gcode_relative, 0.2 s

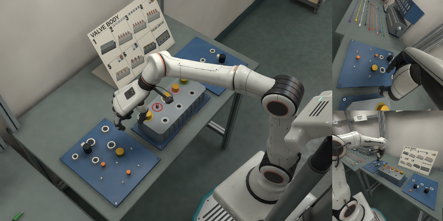R 536 315 125, 1 0 -100, 28 96 0, 31, tips 21 29 177, 22 102 178, 9 62 106, -15 57 94, -31 56 85. Base. Camera -111 679 1224, 45 -38 -81, -64 -77 0

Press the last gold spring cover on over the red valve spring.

G91 G1 X-4.6 Y25.5 Z-6.3 A-0.2 B0.1 C8.0 S31.3
M100 (ring) 1.1 0.0 -0.1
